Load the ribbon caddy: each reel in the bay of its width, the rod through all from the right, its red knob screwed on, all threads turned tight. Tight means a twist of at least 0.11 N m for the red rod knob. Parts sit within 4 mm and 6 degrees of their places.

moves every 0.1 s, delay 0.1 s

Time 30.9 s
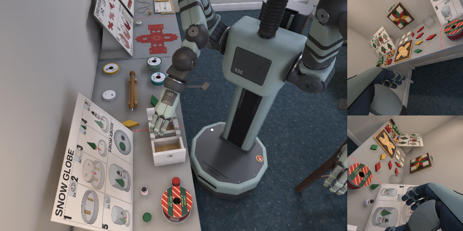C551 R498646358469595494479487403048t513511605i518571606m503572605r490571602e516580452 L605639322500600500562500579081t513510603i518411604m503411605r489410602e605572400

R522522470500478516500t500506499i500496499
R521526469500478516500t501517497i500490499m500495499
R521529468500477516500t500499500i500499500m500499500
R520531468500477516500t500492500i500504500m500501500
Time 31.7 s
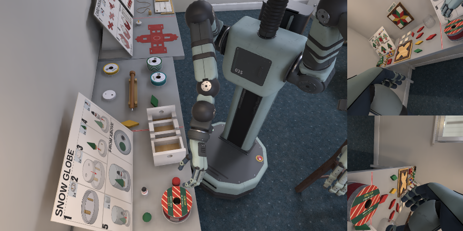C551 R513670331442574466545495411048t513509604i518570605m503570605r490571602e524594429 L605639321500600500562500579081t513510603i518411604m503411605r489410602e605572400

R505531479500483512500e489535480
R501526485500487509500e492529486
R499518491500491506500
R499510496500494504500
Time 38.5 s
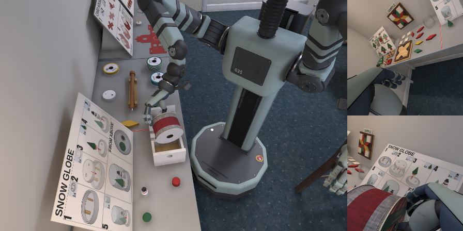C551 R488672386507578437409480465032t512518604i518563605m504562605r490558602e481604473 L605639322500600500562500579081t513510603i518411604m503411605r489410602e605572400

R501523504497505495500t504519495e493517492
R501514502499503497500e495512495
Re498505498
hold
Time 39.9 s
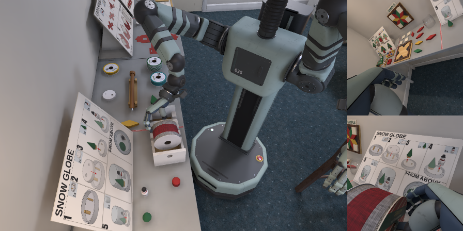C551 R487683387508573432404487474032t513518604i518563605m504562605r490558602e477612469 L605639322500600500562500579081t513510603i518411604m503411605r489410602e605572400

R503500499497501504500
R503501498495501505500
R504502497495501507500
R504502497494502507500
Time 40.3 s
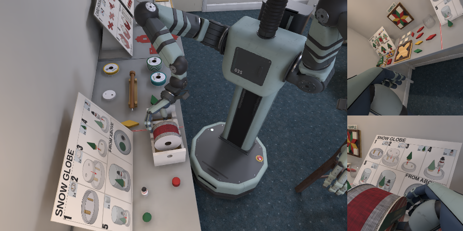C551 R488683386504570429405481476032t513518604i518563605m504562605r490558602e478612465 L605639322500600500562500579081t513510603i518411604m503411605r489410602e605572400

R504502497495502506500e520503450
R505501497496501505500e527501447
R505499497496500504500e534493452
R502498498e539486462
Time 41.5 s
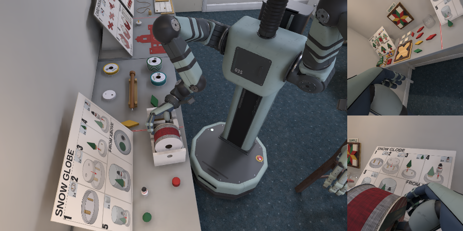C551 R489683384494564423407468481032t513518604i518563605m504562605r490558602e497608435 L605639322500600500562500579081t513510603i518411604m503411605r489410602e605572400

R502504502e510500491
R501505501e513500489
R501504501e511501490
R501504501e510502490
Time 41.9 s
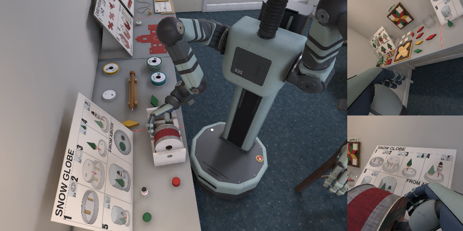C551 R489685383494564423407468480032t513518604i518563605m504562605r490558602e501608432 L605639322500600500562500579081t513510603i518411604m503411605r489410602e605572400

R501505502e510503490
R501505502e510503491
R502505501501500500500e509502494
R502505501t502519495e507500495
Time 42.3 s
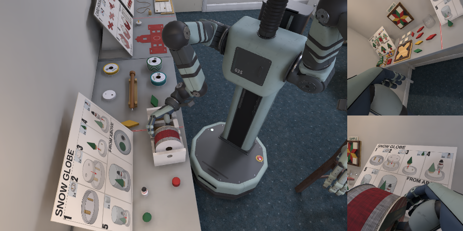C551 R489688383494564423407468480032t513518604i518563605m504562605r490558602e505609427 L605639322500600500562500579081t513510603i518411604m503411605r489410602e605572400

R501505501502500500500e507499497
R501505501502500500500e507498497
R501505501502500501500e508499495
R501505501502500501500e508500495
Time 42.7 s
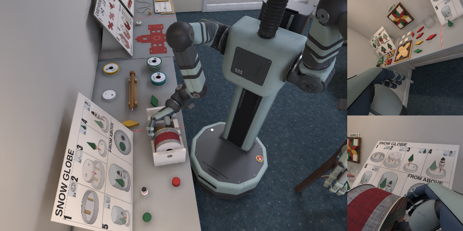C551 R489690383494566425408468479032t512518604i518563605m504562605r490558602e509609425 L605639322500600500562500579081t513510603i518411604m503411605r489410602e605572400

R501505501502500500500e508499496
R501504501502500500500e506499498
R502504501
R502503501501500500500
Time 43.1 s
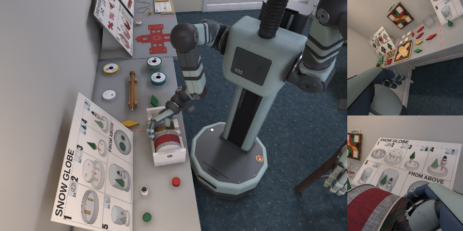C551 R489692383493568427408468478032t512518604i518563605m504562605r490558602e512608424 L605639322500600500562500579081t513510603i518411604m503411605r489410602e605572400

hold
R500500502
hold
hold
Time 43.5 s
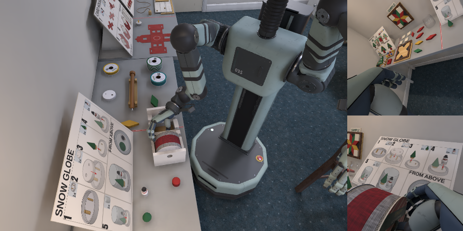C551 R489693383493569428408468478032t512518604i518563605m504562605r490558602e512609423 L605639322500600500562500579081t513510603i518411604m503411605r489410602e605572400

hold
hold
R501500503
hold
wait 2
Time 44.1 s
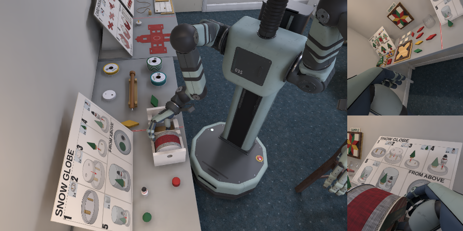C551 R489693383493569428408468478032t512518604i518563605m504562605r490558602e512609423 L605639322500600500562500579081t513510603i518411604m503411605r489410602e605572400

Rt501510498i500494499m500497499
R501500502500501500500t499500500i500499500m500499500
Rt500499500i500501500m500501500r500501500
hold
Rt501500500i500501500m500501500r500502500
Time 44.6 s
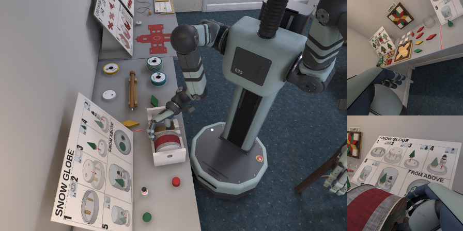C551 R489693383493569428408468479036t512516604i518564606m504563605r490559602e512610423 L605639322500600500562500579081t513510603i518411604m503411605r489410602e605572400

Ri500501500m500501500r500502500
Rt501495500i500505500m500505500r500506500
Rt500493500i500505500m500506500r500509500
R501499502t500494500m500504500r500508500
R501499504500499500500t500498500i500501500
R501498507e503500499
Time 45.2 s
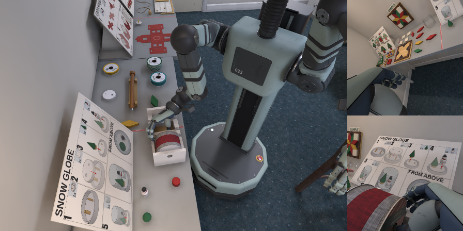C551 R489693383493569428408468479047t512510604i518569606m504569605r490567602e512610423 L605639322500600500562500579081t513510603i518411604m503411605r489410602e605572400

R500497510e508501496
R500497510e510502495
R500498508e509502495
R501498505e507502497
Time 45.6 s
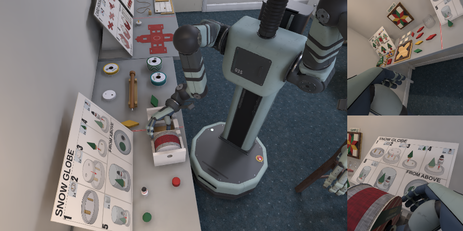C551 R489692386493569428408468478047t512510604i518569606m504569605r490569602e515609422 L605639322500600500562500579081t513510603i518411604m503411605r489410602e605572400

Re502502499
hold
hold
R499497503501500500500
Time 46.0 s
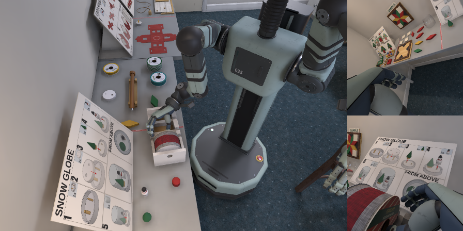C551 R489692387493569428408468478047t512510604i518569606m504569605r490569602e517610421 L605639322500600500562500579081t513510603i518411604m503411605r489410602e605572400

R497494505502499500500
R496491507504498501500
R496489507506497501500
R496486507508495501500
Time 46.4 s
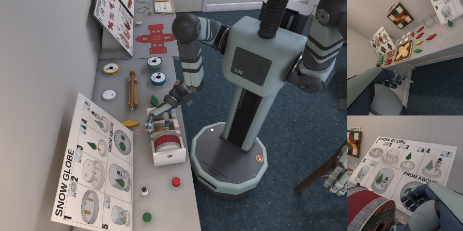C551 R487689389494572431408468475047t512510604i518569606m504569605r490569602e514602427 L605639322500600500562500579081t513510603i518411604m503411605r489410602e605572400

R496481507509493501500
R496478508510493501500e491468552
R495476509509493501500e496474547
R493473509507494501500e498479547
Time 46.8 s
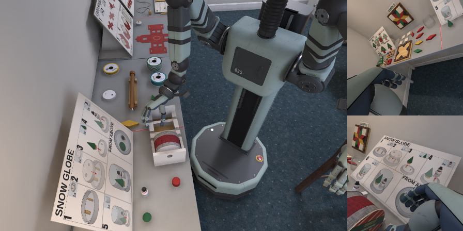C551 R484680393498581441412471462047t512510604i518569606m504569605r490569602e508583453 L605639322500600500562500579081t513510603i518411604m503411605r489410602e605572400

R492475509505496501500e500485541
R494483508503498500500
R497490505501499500500
hold
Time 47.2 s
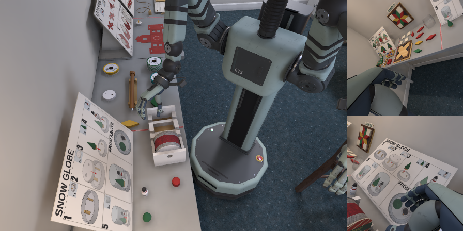C551 R482673396500584445414472458047t512510604i518569606m504569605r490569602e508579465 L605639322500600500562500579081t513510603i518411604m503411605r489410602e605572400

hold
hold
hold
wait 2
R500499501
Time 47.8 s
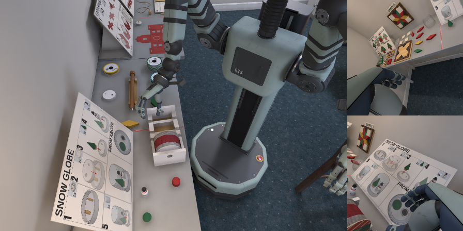C551 R482672396500584445414472458047t512510604i518569606m504569605r490569602e508579467 L605639322500600500562500579081t513510603i518411604m503411605r489410602e605572400

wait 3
B500500497
B500500488
B499500474
B499499460
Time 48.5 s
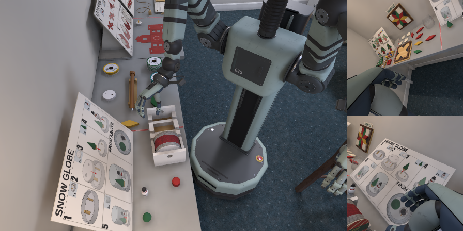C551 R481672397499584445413472459047t512510604i518569606m504569605r490569602e508578468 L603639321500600500563500578081t513510603i518411604m503411605r489410602e604572400

B498499448
R499500502500500500500 B498499439
B498499432
B498499428
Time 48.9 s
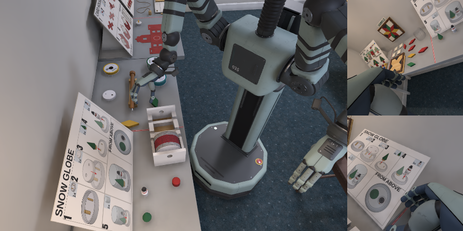C551 R472672416491584446408472472047t512510604i518569606m504569605r490569602e510579482 L582639323500600500574500567081t513510603i518411604m503411605r489410602e595572400

B498499427
B498499430
B498499436
R501499500 B498500445
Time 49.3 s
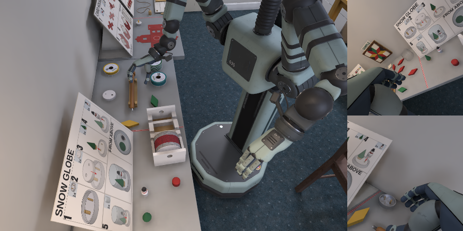C551 R465672445479584450404472493047t512510604i518569606m504569605r490569602e516579501 L553639330500600500587500550081t513510603i518411604m503411605r489410602e582572403

B498500456
B499499469
B500499483
hold
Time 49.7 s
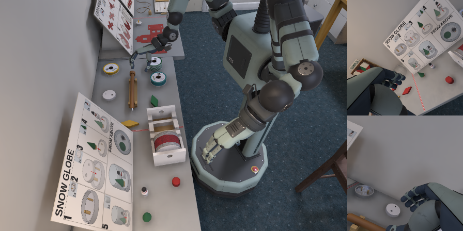C551 R465672464473584453404472506047t512510604i518569606m504569605r490569602e523579513 L535639339500600500593500537081t513510603i518411604m503411605r489410602e574572407

hold
hold
hold
hold
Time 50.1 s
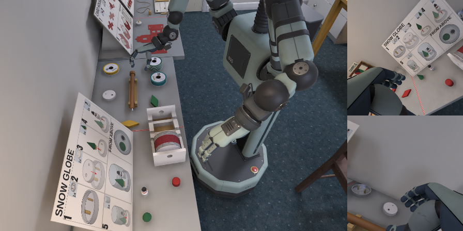C551 R464672465472584453404472507047t512510604i518569606m504569605r490569602e523579513 L534639339500600500593500537081t513510603i518411604m503411605r489410602e574572407

hold
hold
hold
R497500501501500500500t500504500i499497500m500497500r500497500
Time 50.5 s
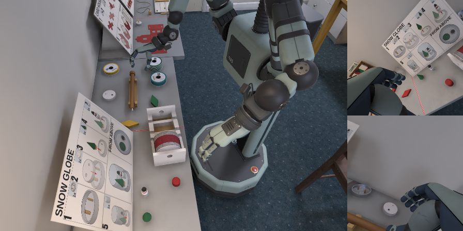C551 R464672465472584453404472507047t512510604i518569606m504569605r490569602e523579513 L534639339500600500593500537081t513510603i518411604m503411605r489410602e574572407

R492501503502499501500t500505500i499498500m500499500
R484503505504497501500t501512499i500494499m500497499
R475505507506496502500t500501500i500498500m500498500
R466507510509494503500t500505500i500496500m500498500
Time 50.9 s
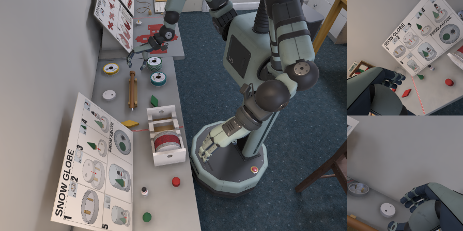C551 R459673467472586456404471503036t513518604i518565605m504566605r490566602e521580515 L534639339500600500593500537081t513510603i518411604m503411605r489410602e574572407

R459509513513491504500t500496501i500501501
R456510515518489506500i500501500
R456510518521487508500t500496500
R459510519523486508500
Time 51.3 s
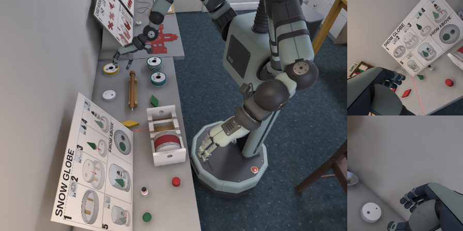C551 R440678473471592473408465482038t513515605i518565606m504565605r490566602e513586517 L534639339500600500593500537081t513510603i518411604m503411605r489410602e574572407

R464510519523486508500
R470510517523486508500
R474511517523485509500
R479511518523485509500
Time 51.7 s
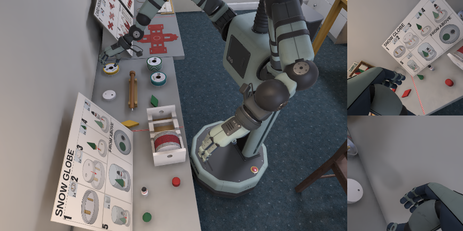C551 R425683482463593498419467451039t513513604i518565605m504565605r490566602e506593512 L534639339500600500593500537081t513510603i518411604m503411605r489410602e574572407

R482512518522486509500
R486513518522486509500
R491515518522486509500
R497517517522486509500
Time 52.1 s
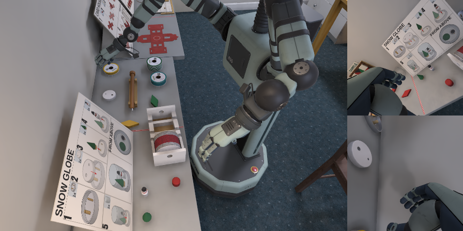C551 R416688490449584519437478425039t513513604i518565605m504565605r490566602e501599507 L534639339500600500593500537081t513510603i518411604m503411605r489410602e574572407

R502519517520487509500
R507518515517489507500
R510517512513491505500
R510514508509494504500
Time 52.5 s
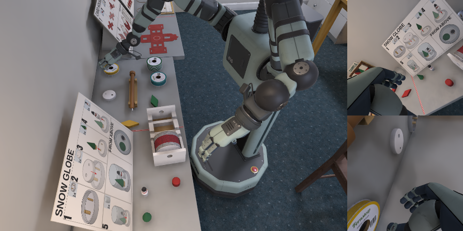C551 R417696497435570530454495412039t513513604i518565605m504565605r490566602e498605504 L534639339500600500593500537081t513510603i518411604m503411605r489410602e574572407

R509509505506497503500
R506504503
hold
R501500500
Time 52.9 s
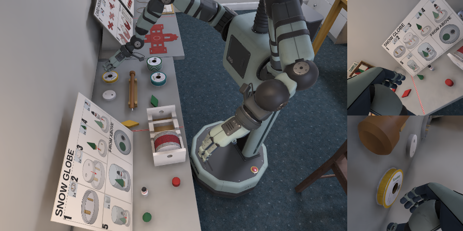C551 R419700499431565532458500409039t513513604i518565605m504565605r490566602e497607502 L534639339500600500593500537081t513510603i518411604m503411605r489410602e574572407

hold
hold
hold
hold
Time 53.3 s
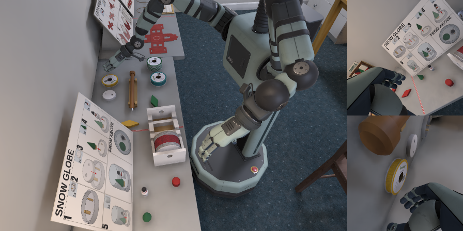C551 R419700499432566532457500410039t513513604i518565605m504565605r490566602e497608502 L534639339500600500593500537081t513510603i518411604m503411605r489410602e574572407

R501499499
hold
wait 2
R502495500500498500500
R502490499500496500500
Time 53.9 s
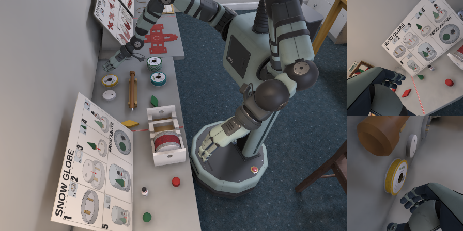C551 R419700499432566532458500409039t513513604i518565605m504565605r490566602e497607502 L534639339500600500593500537081t513510603i518411604m503411605r489410602e574572407

R503487497499492500500
R506486495499488500500
R508488491499484500500
R510491486500481499500
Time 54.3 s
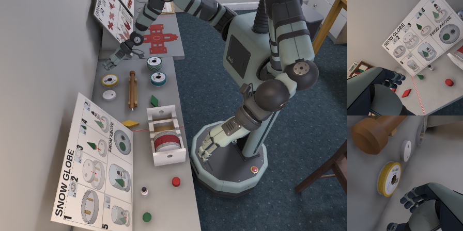C551 R421694496428566521471499404039t513513604i518565605m504565605r490566602e498605505 L534639339500600500593500537081t513510603i518411604m503411605r489410602e574572407

R512496482500477499500
R514500478499474500500
R513506478499473501500
R510510480500474501500
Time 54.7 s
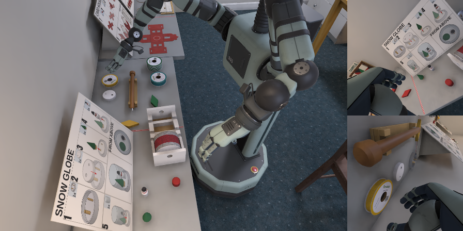C551 R425693488425566499501499400039t513513604i518565605m504565605r490566602e496608508 L534639339500600500593500537081t513510603i518411604m503411605r489410602e574572407

R507511484500479500500
R504510487500483500500
R501508492500488501500
R500506497500493501500
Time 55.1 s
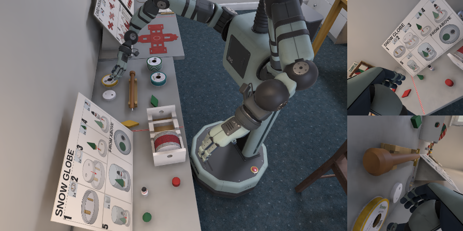C551 R428699480430566473536500407039t513513604i518565605m504565605r490566602e492619511 L534639339500600500593500537081t513510603i518411604m503411605r489410602e574572407

hold
R501500500
hold
hold
R499501499
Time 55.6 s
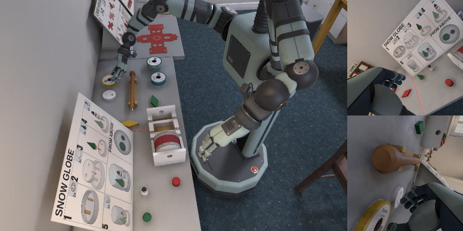C551 R428700479431566470540500408039t513513604i518565605m504565605r490566602e491621512 L534639339500600500593500537081t513510603i518411604m503411605r489410602e574572407

R497503499
R494507499
R493510499
R493511498
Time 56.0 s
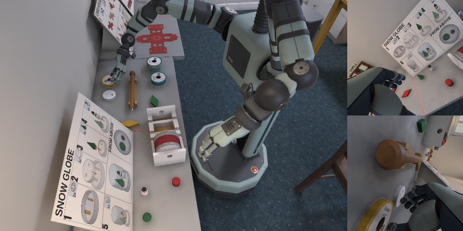C551 R426702479431566470539500408039t513513604i518565605m504565605r490566602e490625512 L534639339500600500593500537081t513510603i518411604m503411605r489410602e574572407

R495510498
R497508499
R499506499
R500505500
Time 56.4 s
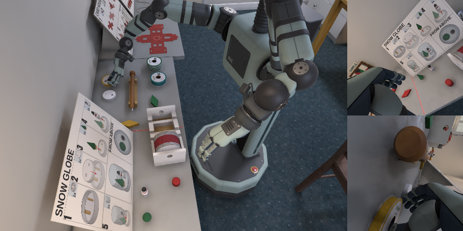C551 R423707478431566470539500408039t513513604i518565605m504565605r490566602e489630513 L534639339500600500593500537081t513510603i518411604m503411605r489410602e574572407

R500503500
hold
hold
Rt501502500i500498500m500499500r500498500
Rt501505500i500495500m500495500r500494500
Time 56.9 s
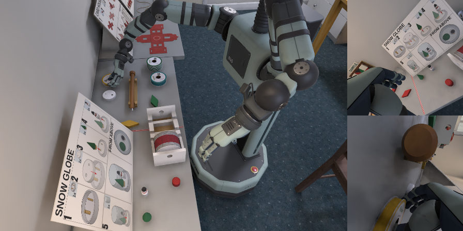C551 R423708478430565470539500408039t512514604i518565605m504565605r490566602e489631513 L534639339500600500593500537081t513510603i518411604m503411605r489410602e574572407

R501500500499501499500t501509500i500491500m500492500r500491500
Rt501504500i500495500m500496500r500494500
R501499500500500500500t500504500i500499500m500496500r500495500
Rt500504500m500501500
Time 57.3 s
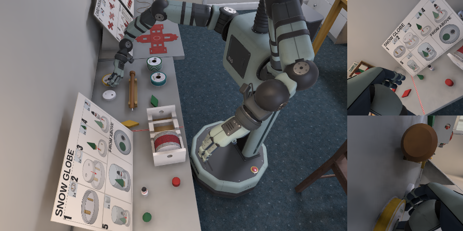C551 R423708478431566470539499408028t512519604i517560606m504559605r490558602e489631513 L534639339500600500593500537081t513510603i518411604m503411605r489410602e574572407

hold
Rt501502500i500496500m500499500r500497500
Rt501506499i500493499m500496500
Rt501509498i500492498m500496499
hold
